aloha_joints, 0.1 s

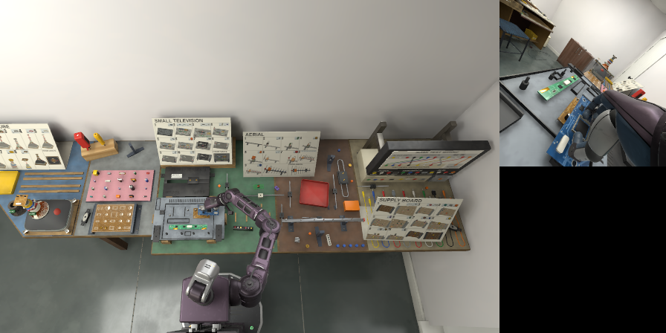R joints 65 24 -81 72 115 -54 -66, 497 45 853, -6 22 -97, -10 97 23, 15, tips 14 19 91, 15 56 91, 5 37 57, -8 34 51, -18 33 45. Torso joints 666. Base. Camera -23 -147 2472, 43 -2 -90, -1 -100 1
[1.126, 0.411, -1.415, 1.258, 1.999, -0.942, -1.150, 0.18, 0.014, 0.019, 0.091, 0.015, 0.056, 0.091, 0.005, 0.037, 0.057, -0.008, 0.034, 0.051, -0.018, 0.033, 0.045, 0.666, 0.000, 0.000, 0.000]

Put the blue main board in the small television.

[1.141, 0.418, -1.411, 1.275, 1.998, -0.948, -1.131, 0.00, 0.014, 0.027, 0.088, 0.016, 0.044, 0.086, 0.005, 0.037, 0.055, -0.008, 0.034, 0.050, -0.018, 0.034, 0.044, 0.666, 0.000, 0.000, 0.000]
